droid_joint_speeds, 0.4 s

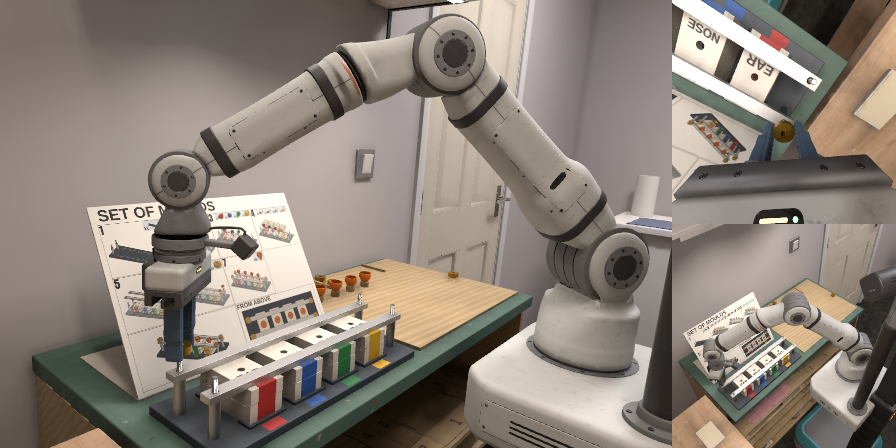R joints -54 42 82 0 56 -163, 429 503 992, 0 0 -100, -60 80 0, 29. Torso joints 545. Base. Camera -123 848 1286, 64 -75 -18, -75 -66 6

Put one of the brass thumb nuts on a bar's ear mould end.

[0.00, 0.03, 0.01, 0.00, -0.04, 0.00, 0.80, 0.000, 0.000, 0.000, 0.000]
